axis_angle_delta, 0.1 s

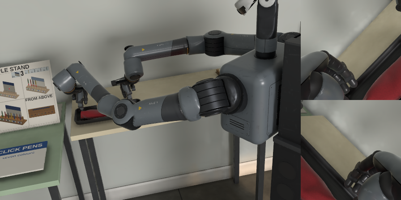R 655 142 871, 10 -6 -99, 93 -34 11, 25, tips 17 26 123, 25 67 125, 6 67 124, -13 40 67. L 759 318 874, 11 -6 -99, -72 68 -13, 25, tips 17 -26 123, 25 -67 125, 6 -67 124, -13 -40 66. Base. Camera -564 919 1622, 71 -52 -48, -64 -76 -11

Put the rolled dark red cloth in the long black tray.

right position: -2.5 0.4 4.5; rotation: -0.74 0.49 -0.45 0.1; gripper: 2.5; thumb: 0.0 0.0 0.0; index: 0.0 0.1 0.0; middle: 0.0 0.0 0.0; ring: 0.0 0.0 -0.1
left position: -1.5 2.0 4.4; rotation: -0.65 0.75 -0.13 0.1; gripper: 2.4; thumb: 0.0 0.0 0.0; index: 0.0 0.0 -0.1; middle: 0.0 0.0 0.0; ring: 0.0 0.0 0.0
base: 0.0 0.0 0.0
